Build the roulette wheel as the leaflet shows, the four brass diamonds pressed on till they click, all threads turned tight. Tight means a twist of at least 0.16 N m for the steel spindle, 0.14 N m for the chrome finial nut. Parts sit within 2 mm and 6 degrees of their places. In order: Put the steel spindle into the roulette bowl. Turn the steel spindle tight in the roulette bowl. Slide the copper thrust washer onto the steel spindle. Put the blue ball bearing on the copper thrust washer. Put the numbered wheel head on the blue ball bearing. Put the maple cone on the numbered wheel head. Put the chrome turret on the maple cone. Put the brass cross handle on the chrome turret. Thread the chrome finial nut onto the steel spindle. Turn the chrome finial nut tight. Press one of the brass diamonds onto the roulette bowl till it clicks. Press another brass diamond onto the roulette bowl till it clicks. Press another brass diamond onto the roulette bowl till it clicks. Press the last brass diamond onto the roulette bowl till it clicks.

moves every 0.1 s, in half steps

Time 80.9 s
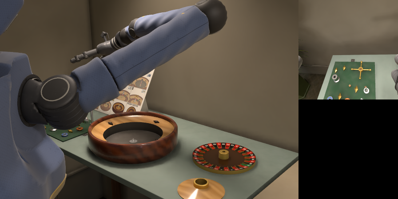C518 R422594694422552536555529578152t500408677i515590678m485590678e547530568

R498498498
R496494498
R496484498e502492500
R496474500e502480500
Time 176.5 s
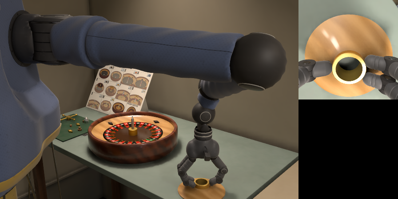C518 R540671536500600500400500500047t500464662i515534661m485534661e551540439

hold
Rt500512493i500489495m500489495
Rt500512492m500488495
hold
R498494502i500490497
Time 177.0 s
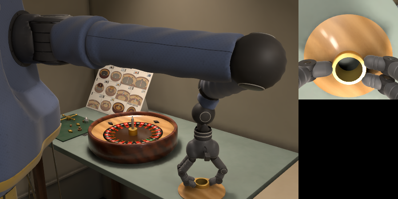C518 R540671536500600500400500500045t500465660i515532660m485532660e551540439

R495478505
R488460515
R473446539
R458440565e531506556
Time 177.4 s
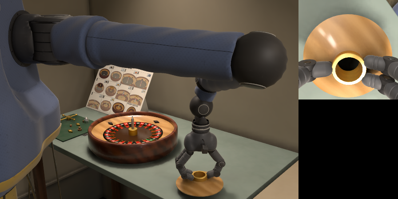C518 R538664540500600500400500500045t500465659i515532660m485532660e553540441

R447442582e542508584
R442446590e546506598
R440448593e547502611
R438448591e542500618
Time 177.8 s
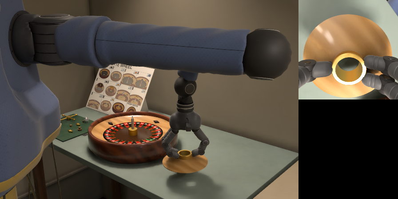C518 R526653559500600500400500500045t500465659i515532660m485532660e563541463

R438448591
R441450587
R451462568
R463472552
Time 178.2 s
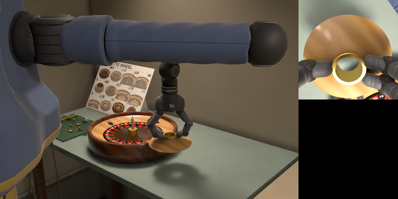C518 R515644577500600500400500500045t500465659i515532660m485532660e569540489

R469478542
R469476542
R458472561
R445466582
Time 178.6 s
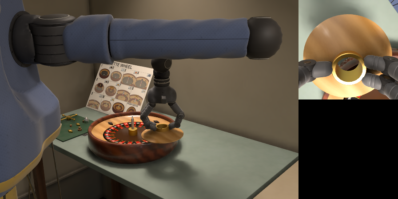C518 R506638589500600500400500500045t500465659i515532660m485532660e571538507

R443468588e495450622
R446472580e488452609
R448474576e486466597
R444478580
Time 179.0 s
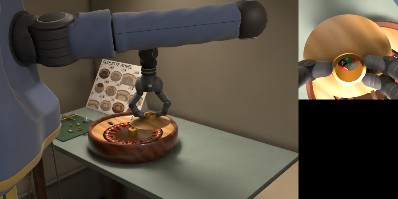C518 R496633606500600499400500500045t500465659i515532660m485532660e569528535

R436480591e471470615
R436488595e459444620
R441492587e455428605
R451494570t500511496i500489496e458438581
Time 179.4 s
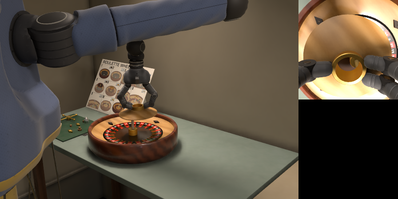C518 R483631626500600499400500500045t500465659i515532660m485532660e560516562

R464496550e469462555
R483498524e487486521
R496498503e502502496
hold
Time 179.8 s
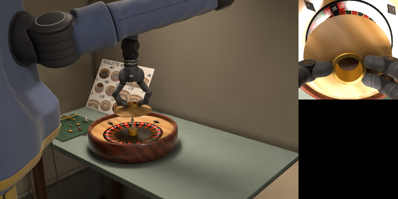C518 R477631636500600499400500500045t500465659i515532660m485532660e555511570

hold
hold
hold
hold
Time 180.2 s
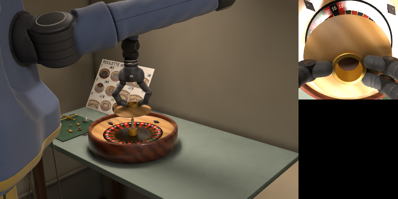C518 R477631635499600500400499500045t500465659i515532660m485532660e555511570

hold
R497498496
R497514496500500502500
R494536497
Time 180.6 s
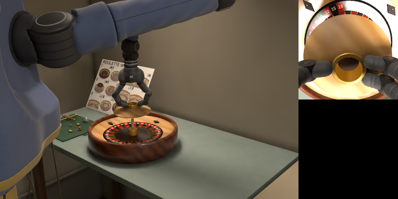C518 R477632635499600500400499500045t500465659i515532660m485532660e555512570

R496554498500500502500
R496560498
R498558498e499532510
R496552498e499526510
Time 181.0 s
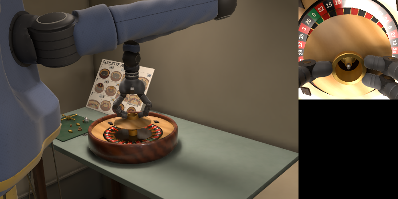C518 R477644635498600499400498500045t500465659i515532660m485532660e555519573

R496536498
R498524498
R498520498
R498524498500500500500
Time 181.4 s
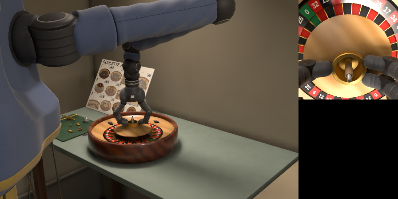C518 R476654635498600499400498500045t500465659i515532660m485532660e555523575

R498524500
R498518500
R496508498
hold
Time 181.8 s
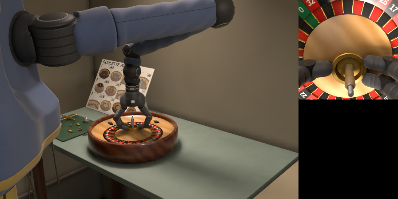C518 R477659635498600499400498500045t500465659i515532660m485532660e555526576

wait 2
Rt500509497i500492498m500492497
Rt500503499i500497499m500497499
Rt500499501i500501500m500501500
Rt500499503i500502500m500502500
Rt500497506i500503503m500503503
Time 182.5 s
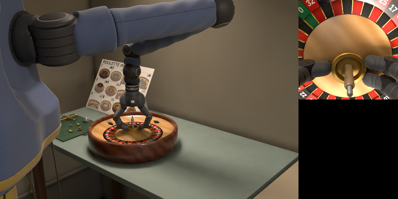C518 R476658635498600499400498500049t500463661i515534660m485534660e555526576

Rt500498505i500503503
hold
Rt500499502m500501501
Rt500498500
Rt500499499
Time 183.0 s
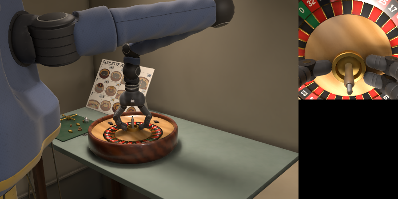C518 R476658635498600499400498500051t500463664i515536663m485536663e554526576

Rt500500497
R498498498
R496494498
R496492500t500499502
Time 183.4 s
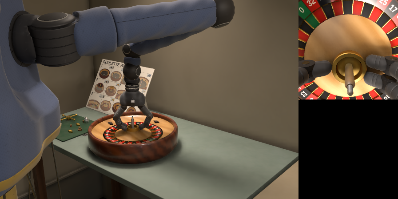C518 R476658635498600499400498500051t500463661i515537663m485536663e555526576

Rt500499504
hold
R498498498t500500501i500501502m500502502
Rt500500499
Ri500501502m500501502
R498498498t500499499
Rt500499500
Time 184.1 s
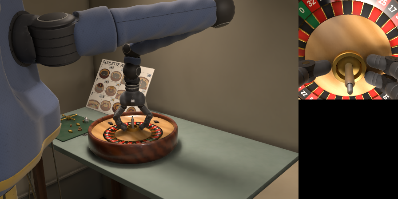C518 R477658635498600499400498500054t500461664i515538665m485538665e555526576

hold
R498496498
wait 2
R498468498t500505495i500495495m500495495e503480490
R496436500502500498500
